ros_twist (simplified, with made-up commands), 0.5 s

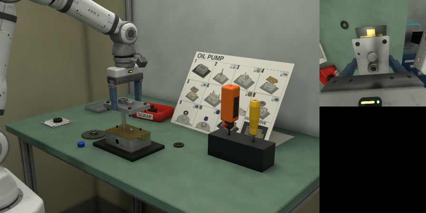R 510 -5 153, 0 0 -100, -100 -8 0, 90. Camera -182 -963 491, 63 72 -29, 75 -66 -2

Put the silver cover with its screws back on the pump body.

twist: {linear: {x: -0.001, y: 0.000, z: -0.044}, angular: {x: 0.00, y: 0.00, z: 0.00}}
gripper: {position: 0.080}
